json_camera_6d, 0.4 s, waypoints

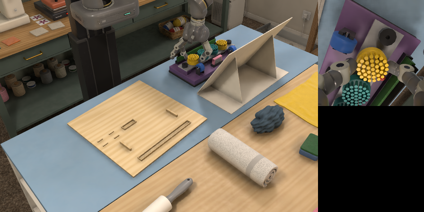R 160 -223 1608, -2 74 67, -91 -29 30, 47, tips 0 -35 175, 30 94 176, 0 35 177, -30 95 176. Base. Camera 1808, -4 -77 -64
{"arm": {"position": [0.160, -0.223, 1.608], "rotation": [-0.419, 0.599, -0.682, -0.908, -0.294, 0.299], "gripper": 0.047, "thumb": [0.000, -0.035, 0.175], "index": [0.030, 0.094, 0.176], "middle": [0.000, 0.035, 0.177], "ring": [-0.030, 0.095, 0.176]}, "base": [0.000, 0.000, 0.000]}

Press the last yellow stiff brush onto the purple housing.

{"arm": {"position": [0.159, -0.228, 1.603], "rotation": [-0.414, 0.596, -0.688, -0.910, -0.293, 0.294], "gripper": 0.030, "thumb": [0.000, -0.009, 0.166], "index": [0.030, 0.095, 0.176], "middle": [0.000, -0.007, 0.161], "ring": [-0.030, 0.095, 0.176]}, "base": [0.000, 0.000, 0.000]}
